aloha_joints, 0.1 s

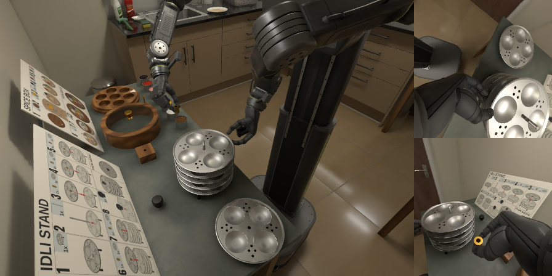R joints 20 81 -57 111 122 -22 -21, 383 -263 184, -19 54 -82, 94 34 0, 8, tips 14 21 104, 13 46 106, 5 38 53, -8 36 47, -18 35 43. L joints 82 -23 -143 112 40 -81 -54, 309 -61 134, 87 -36 -34, 18 -42 89, 26, tips 13 -20 104, 20 -59 105, 5 -59 105, -9 -34 55, -18 -33 50. Torso joints 921. Base. Camera 746 297 632, -50 -55 -67, -72 69 -2
[1.437, -0.410, -2.502, 1.963, 0.691, -1.419, -0.945, 0.32, 0.013, -0.020, 0.104, 0.020, -0.059, 0.105, 0.005, -0.059, 0.105, -0.009, -0.034, 0.055, -0.018, -0.033, 0.050, 0.342, 1.422, -0.996, 1.939, 2.137, -0.379, -0.370, 0.10, 0.014, 0.021, 0.104, 0.013, 0.046, 0.106, 0.005, 0.038, 0.053, -0.008, 0.036, 0.047, -0.018, 0.035, 0.043, 0.921, 0.000, 0.000, 0.000]

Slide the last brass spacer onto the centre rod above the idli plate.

[1.440, -0.408, -2.506, 1.973, 0.684, -1.418, -0.944, 0.32, 0.013, -0.020, 0.104, 0.020, -0.059, 0.105, 0.005, -0.059, 0.105, -0.009, -0.033, 0.054, -0.018, -0.033, 0.050, 0.351, 1.427, -0.999, 1.951, 2.119, -0.378, -0.344, 0.00, 0.014, 0.034, 0.101, 0.016, 0.033, 0.101, 0.005, 0.038, 0.053, -0.008, 0.035, 0.048, -0.018, 0.035, 0.043, 0.921, 0.000, 0.000, 0.000]
